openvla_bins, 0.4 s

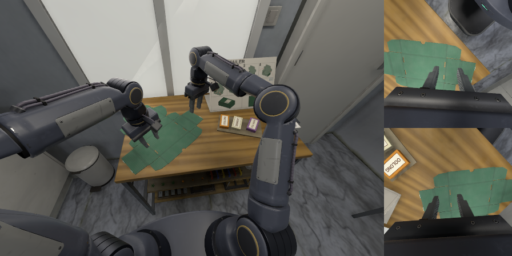R 16 -95 664, -8 72 69, -67 47 -57, 40. L -157 46 538, 7 61 79, -67 61 -42, 41. Base. Camera 606, 0 -67 -74

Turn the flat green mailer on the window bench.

127 148 149 128 128 128 93 128 148 150 128 128 128 94 128 128 128
